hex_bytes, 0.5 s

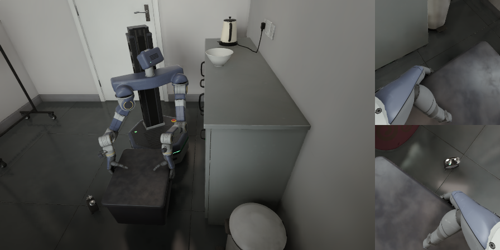R -470 1019 890, 72 65 -23, -69 72 -11, 96, tips 15 -12 123, 21 106 124, 4 107 125, -13 107 122, -28 104 102. L -205 1027 874, -63 70 -33, -78 -54 32, 96, tips 15 10 123, 21 -109 123, 4 -109 124, -13 -107 121, -28 -104 102. Camera 1353, -2 59 81, 100 4 0

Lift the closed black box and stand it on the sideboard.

89D61E68080080080012280080080080080080080080080080080080080080080092D9756508008008001237F880C8028008008008008008007F6800816800800800
